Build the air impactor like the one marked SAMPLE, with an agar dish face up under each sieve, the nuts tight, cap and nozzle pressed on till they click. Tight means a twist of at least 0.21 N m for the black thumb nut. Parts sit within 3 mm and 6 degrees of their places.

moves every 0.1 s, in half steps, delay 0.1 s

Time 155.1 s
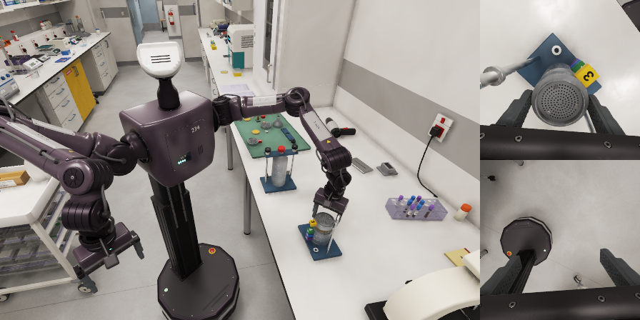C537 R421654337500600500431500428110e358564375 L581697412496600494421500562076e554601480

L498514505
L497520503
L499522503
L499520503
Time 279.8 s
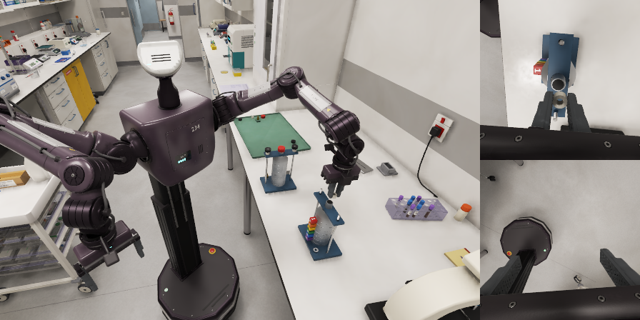C537 R421654338500600500430500428110e358564375 L582662411500600500598500518019e547581475

hold
hold
hold
hold
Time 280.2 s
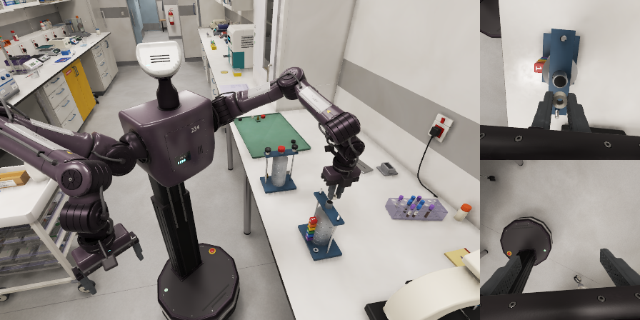C537 R421654336500600501430500428110e358564375 L581662409500600501598500518019e547581475

L501500491
L502500476
L504502454
L507504440
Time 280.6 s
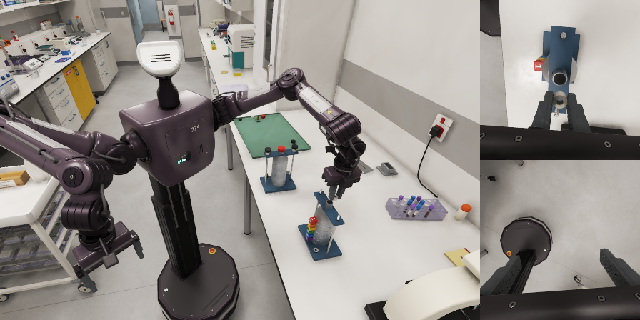C537 R421654337500600500430500428110e358564375 L582662407500600501598500518019e546582472

L506512448
L502516467
L500516489
L501514502
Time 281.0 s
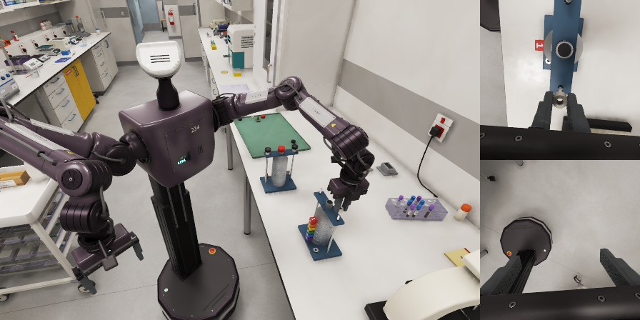C537 R421654336500600501430500428110e358564375 L583665395500600501598500518019e543586458

L500508506
hold
hold
hold
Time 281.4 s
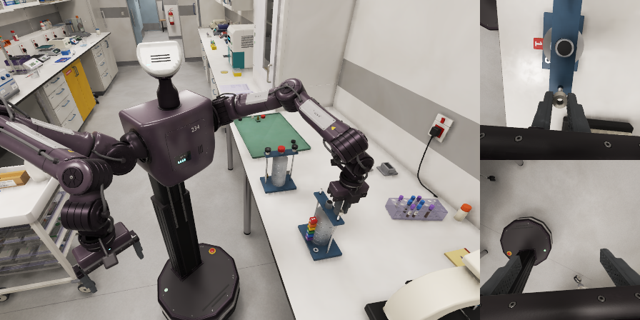C537 R421654337500600500430500428110e358564375 L584667396500600501598500518019e543586458

L499506503
L500512504
L500514506
L500516506
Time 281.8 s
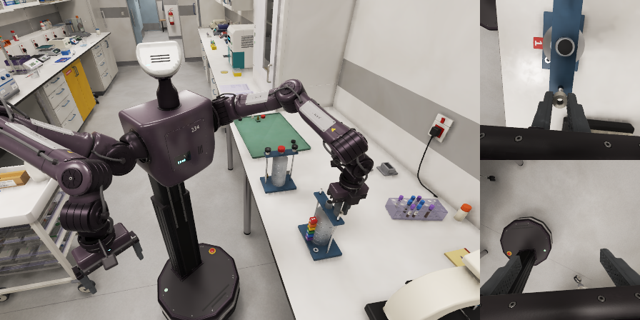C537 R421654336500600500430500428110e358564375 L584669395500600501598500518019e544587458

L500526504
L498534505
L497528503
L499518503
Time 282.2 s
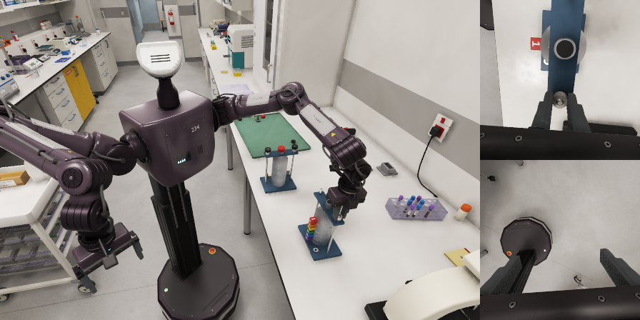C537 R421654336500600500430500428110e358564375 L584674396500600501598500518019e545590459

L500508504
L500502504
hold
hold
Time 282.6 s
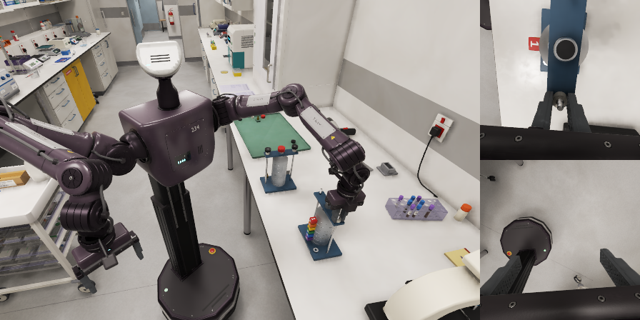C537 R421654336500600500430500428110e358564375 L584676395500600501598500518019e545591459

L500502504500500500513
hold
hold
hold
hold
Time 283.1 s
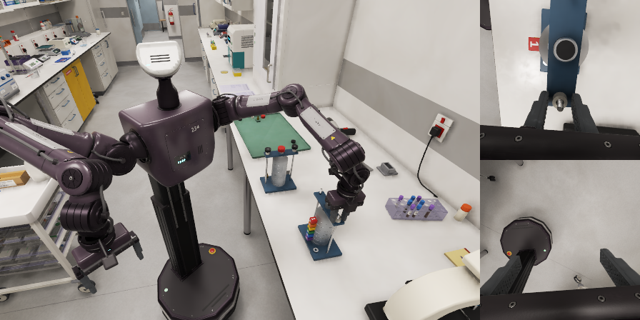C537 R421654336500600501430500428110e358564375 L584677396500600501598500518032e545591459

hold
L497494503
L497484503
L498470505
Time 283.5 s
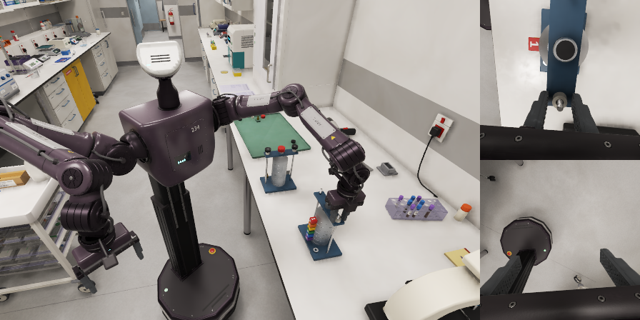C537 R421654336500600500430500428110e358564375 L584675396500600501598500518032e545590459

L497452514
L495438527
L492446552
L490464570
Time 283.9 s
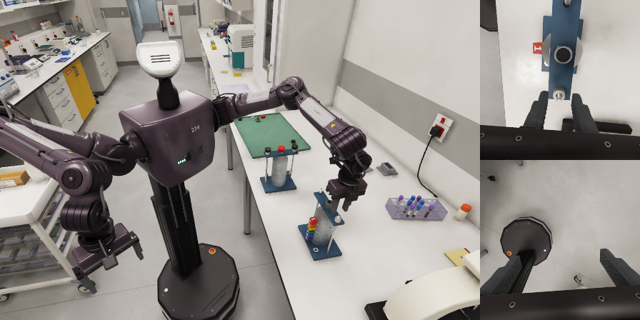C537 R421654336500600501430500428110e358564375 L583664401500600501598499518032e545584466

L492482563
L495494543
L497500520
hold
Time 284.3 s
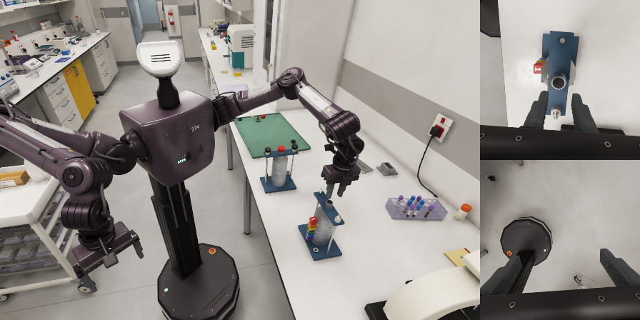C537 R421654337500600500430500428110e358564375 L582662411500600500598500518032e547582476

hold
hold
hold
hold
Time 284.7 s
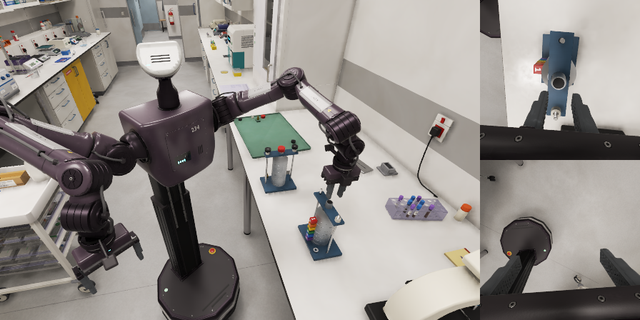C537 R421654336500600501430500428110e358564375 L582662410500600501598500518032e547582476

L500498506
L500500506
L500500504
hold
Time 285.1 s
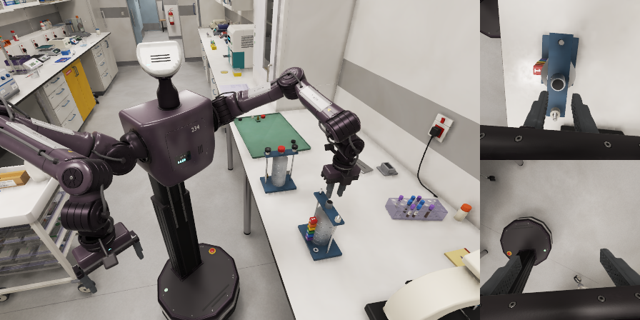C537 R421654336500600500430500428110e358564375 L582662411500600501598500518032e547582476

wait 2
B499501502
B495506507
B488513516
B482520524
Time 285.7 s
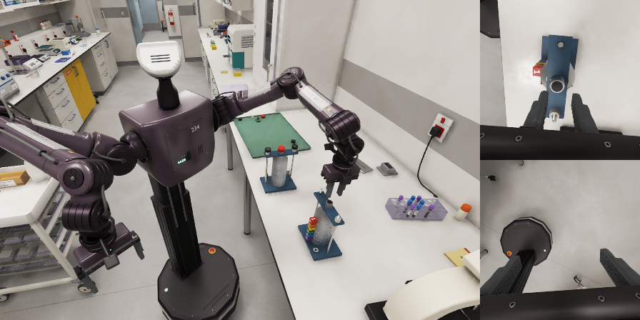C537 R422655337500600501431501427110e360564377 L582662414500600501598499520032e547582483

B476527532
B471533539
B466537546
B462540551
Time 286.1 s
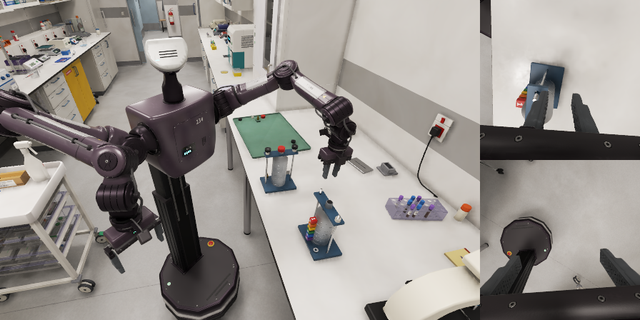C537 R436654356500600500440500420110e370564388 L587662449500600501595500530032e544582515

B459544555
B456547558
B454548561
B453549563
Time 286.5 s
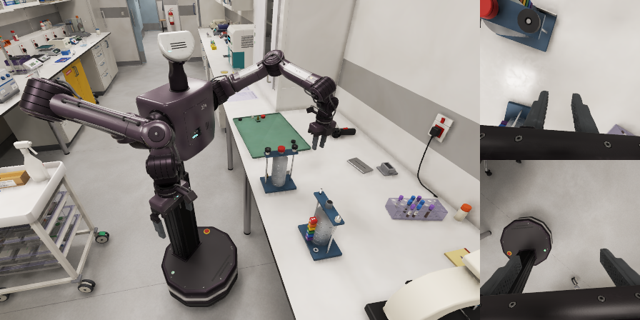C537 R454654385500600501454500411110e383564406 L586662503500600501589500546032e532582562

B453550563
B453549561
B455546558
B458544556
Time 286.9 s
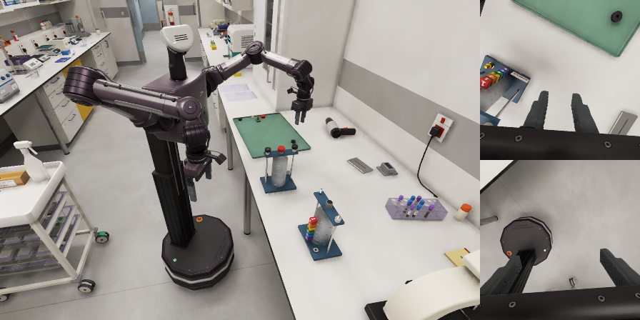C537 R467654422499600500472500404110e393564428 L574662563500600500578500562032e510582610

B462541551
B466537546
B471531539
B477526532
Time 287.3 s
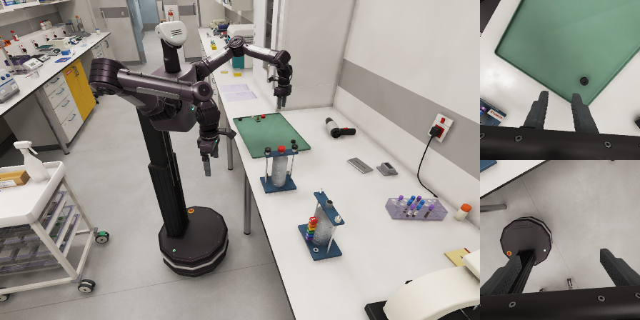C537 R471654449500600500485500401110e398564443 L559662603500600500569500572032e493582636

B483520525
B488514517
B494507508
hold
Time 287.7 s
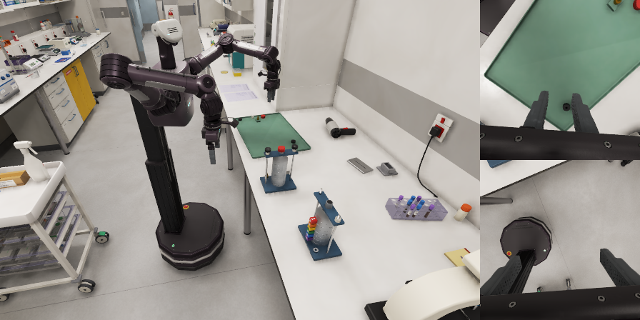C537 R472654465500600500493500400110e400564453 L547662626500600500563500577032e479582652

hold
L496504506
L489512521500496500500e494500511
L482524541499484498500e487500522
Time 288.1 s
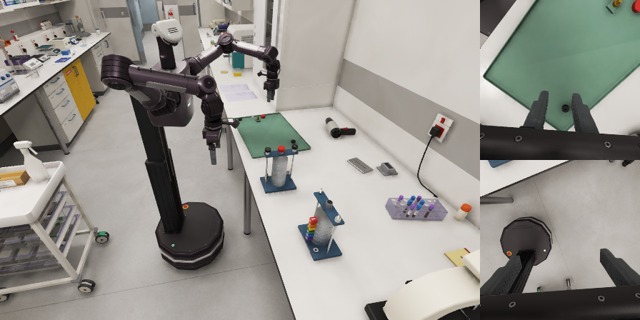C537 R473655464499600500494500400110e400564453 L547662626500600501563500578032e478582654

L477534558499470498500
L477540562498454501500
L480542559500440500500
L483540556500436500500
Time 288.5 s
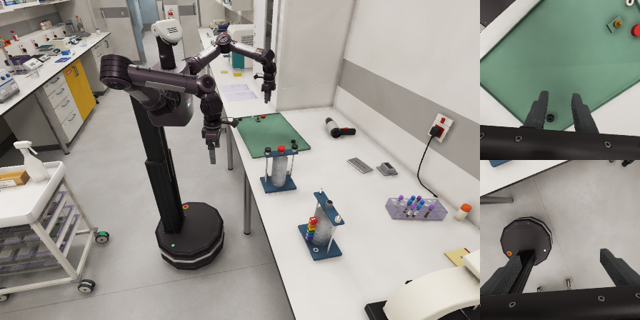C537 R472654465500600500494500400110e400564453 L543671639500600500539500592032e474586664

L480538555500436500497
L478538555500436500500
L478536555502436499500
L479538557502434499500e483520524
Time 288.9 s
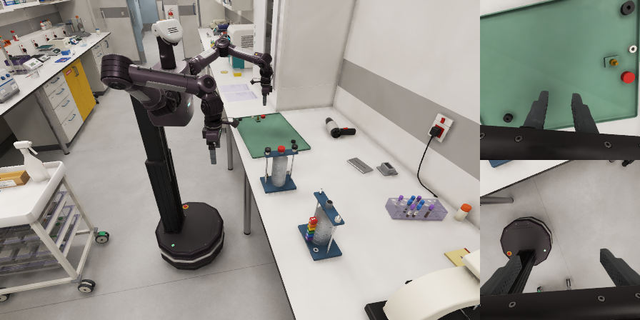C537 R473654465500600500494500400110e400564453 L539680651500600500490500600029e469593672

L479538557500434500500
L480538555500436500500
L480538555500436500500
L480536555499436498500
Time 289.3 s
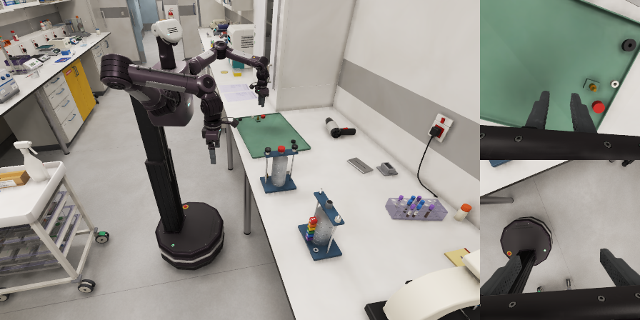C537 R473654465500600500494500400110e400564453 L535688663499600500443500582029e465599678

L480536555502436499500
L478538555502436499500
L480538555500436500500
L480538555500434500500
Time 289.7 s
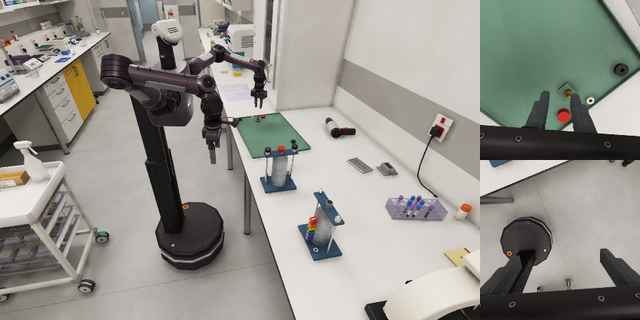C537 R473654465500600500494500400110e400564453 L531696674500600500414500551029e461603681

L480538555502434499500
L480538555502436499500
L478538555500440500500
L478538555499450498500
